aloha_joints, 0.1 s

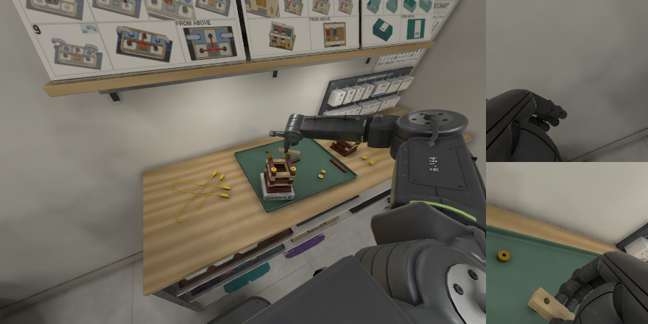R joints 105 66 -123 93 56 -60 84, 558 -452 92, -1 0 -100, 74 -68 -1, 11, tips 12 27 104, 19 50 105, 5 51 104, -8 34 48, -18 34 43. L joints 35 116 -47 113 89 -39 28, 401 519 204, 0 0 -100, -97 -26 0, 81, tips 13 10 103, 18 -89 104, 3 -90 105, -11 -90 102, -24 -88 86. Torso joints 708. Base. Head -25 44. Camera 127 -35 562, 65 -30 -69, -42 -91 0
[0.609, 2.032, -0.824, 1.977, 1.560, -0.681, 0.492, 1.00, 0.013, 0.010, 0.103, 0.018, -0.089, 0.104, 0.003, -0.090, 0.105, -0.011, -0.090, 0.102, -0.024, -0.088, 0.086, 1.824, 1.156, -2.154, 1.621, 0.977, -1.047, 1.461, 0.14, 0.012, 0.027, 0.104, 0.019, 0.050, 0.105, 0.005, 0.051, 0.104, -0.008, 0.034, 0.048, -0.018, 0.034, 0.043, 0.708, 0.000, 0.000, 0.000, -0.435, 0.767]

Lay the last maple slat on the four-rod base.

[0.607, 2.031, -0.823, 1.977, 1.558, -0.682, 0.494, 1.00, 0.013, 0.010, 0.103, 0.018, -0.089, 0.104, 0.003, -0.090, 0.105, -0.011, -0.090, 0.102, -0.024, -0.088, 0.086, 1.873, 1.331, -2.137, 1.591, 1.074, -0.879, 1.028, 0.00, 0.015, 0.044, 0.097, 0.018, 0.041, 0.102, 0.005, 0.045, 0.101, -0.008, 0.034, 0.047, -0.018, 0.034, 0.043, 0.708, 0.000, 0.000, 0.000, -0.435, 0.766]
